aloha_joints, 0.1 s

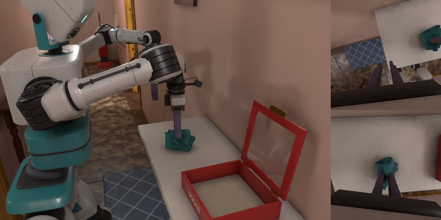R joints 108 7 -113 85 -70 75 -97, 457 -5 58, -1 -5 -100, -19 -98 5, 15. L joints 110 53 -101 111 -77 91 -128, 420 236 133, 0 0 -100, -9 -100 0, 28. Torso joints 351. Base. Camera 205 -922 566, 20 90 -39, 97 -23 -4
[1.925, 0.927, -1.758, 1.942, -1.339, 1.587, -2.230, 0.22, 1.877, 0.115, -1.967, 1.477, -1.230, 1.309, -1.700, 0.12, 0.351, 0.000, 0.000, 0.000]

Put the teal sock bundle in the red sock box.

[1.924, 0.926, -1.758, 1.942, -1.339, 1.587, -2.229, 0.22, 1.944, 0.151, -1.912, 1.479, -1.178, 1.394, -1.728, 0.09, 0.351, 0.000, 0.000, 0.000]
